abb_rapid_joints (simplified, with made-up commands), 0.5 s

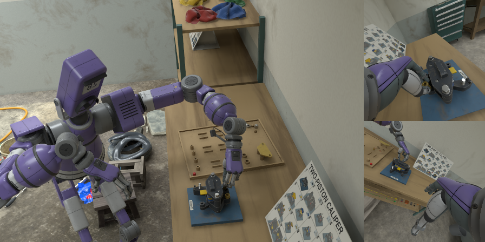R joints 130 42 -66 111 -88 81 -156, 481 -54 1089, 0 1 -100, 67 74 1, 96, tips 15 -12 123, 21 106 124, 4 106 125, -13 107 122. L joints -28 106 51 85 127 -52 -25, 535 378 917, -12 -22 -97, -90 43 1, 11, tips 15 -32 125, 23 -57 125, 6 -58 126, -10 -43 56. Torso joints 345. Base. Camera 1479 -371 2014, -71 43 -55, 56 83 -7
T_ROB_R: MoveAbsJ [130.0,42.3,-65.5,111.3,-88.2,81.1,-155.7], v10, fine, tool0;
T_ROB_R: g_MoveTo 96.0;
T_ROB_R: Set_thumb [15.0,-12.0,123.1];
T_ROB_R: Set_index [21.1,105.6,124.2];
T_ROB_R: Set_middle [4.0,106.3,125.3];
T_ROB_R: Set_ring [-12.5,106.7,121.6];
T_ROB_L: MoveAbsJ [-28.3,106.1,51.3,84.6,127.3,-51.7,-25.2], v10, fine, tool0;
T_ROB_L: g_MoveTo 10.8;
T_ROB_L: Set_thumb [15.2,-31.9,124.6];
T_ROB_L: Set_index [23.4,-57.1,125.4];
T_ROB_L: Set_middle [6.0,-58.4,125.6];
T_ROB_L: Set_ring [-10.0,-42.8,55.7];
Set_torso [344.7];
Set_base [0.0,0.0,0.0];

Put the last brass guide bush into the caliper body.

T_ROB_L: MoveAbsJ [-30.7,107.0,52.0,81.6,131.7,-52.5,-28.2], v30, fine, tool0;
T_ROB_L: g_MoveTo 0.0;
T_ROB_L: Set_thumb [15.3,-43.8,121.3];
T_ROB_L: Set_index [22.3,-51.4,123.5];
T_ROB_L: Set_middle [5.8,-50.8,122.0];
T_ROB_L: Set_ring [-9.9,-42.1,56.3];
